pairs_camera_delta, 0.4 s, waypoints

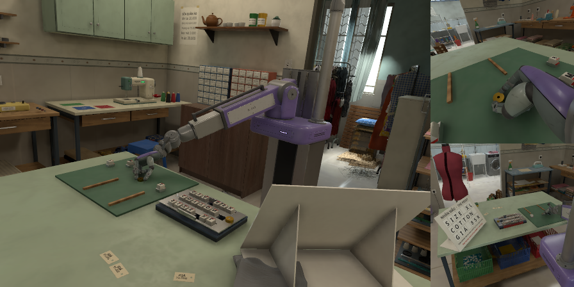R -312 141 1246, -4 87 -49, -100 -7 -4, 7, tips 18 28 123, 16 63 122, 6 36 85, -8 31 77, -18 32 69. Base. Camera 518, 8 -96 -27

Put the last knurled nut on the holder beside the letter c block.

position x=+0 y=-11 z=-4 rotation rx=+0.1 ry=+0.1 rz=+0.2 grip=-7 thumb thumb_x=-1 thumb_y=+7 thumb_z=-2 index index_x=+0 index_y=-4 index_z=-1 middle middle_x=+1 middle_y=-3 middle_z=-6 ring ring_x=+0 ring_y=-1 ring_z=-6 little little_x=+1 little_y=-1 little_z=-6
